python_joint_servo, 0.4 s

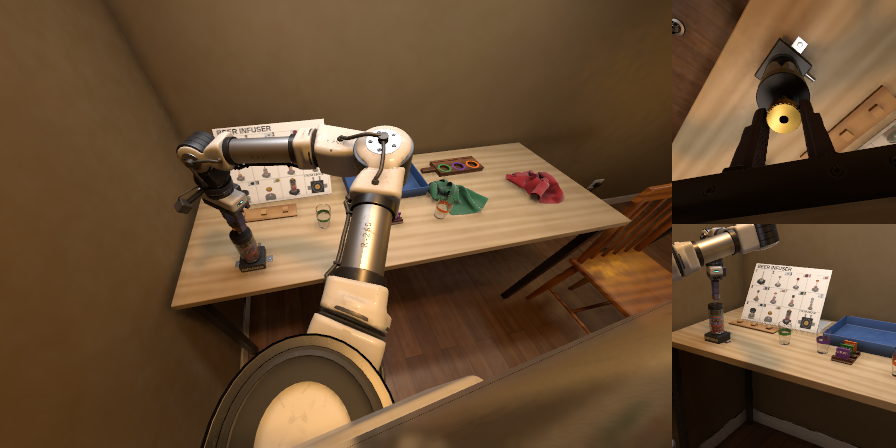R joints 40 106 -93 105 -76 83 -70, 717 116 190, 1 1 -100, 71 70 1, 31. Torso joints 671. Camera 244 -23 660, 63 -20 -75, -30 -95 0
arm.servo_j([0.692, 1.842, -1.618, 1.839, -1.326, 1.446, -1.226])
arm.gripper.move(0.031)
torso.move(0.671)

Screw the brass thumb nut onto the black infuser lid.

arm.servo_j([0.688, 1.834, -1.629, 1.847, -1.337, 1.436, -1.215])
arm.gripper.move(0.026)
